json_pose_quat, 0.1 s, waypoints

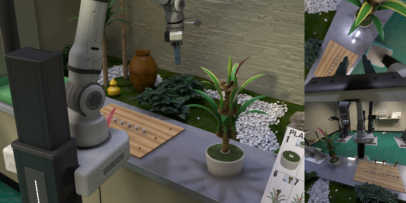R 485 -146 449, 3 -6 -100, -90 -43 0, 39. Base. Camera -989 -831 999, 80 44 -41, 47 -88 -2
{"arm": {"position": [0.485, -0.146, 0.449], "rotation": [0.018, 0.845, -0.534, 0.027], "gripper": 0.039}, "base": [0.000, 0.000, 0.000]}

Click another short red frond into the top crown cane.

{"arm": {"position": [0.488, -0.065, 0.399], "rotation": [0.008, 0.905, -0.426, 0.020]}}
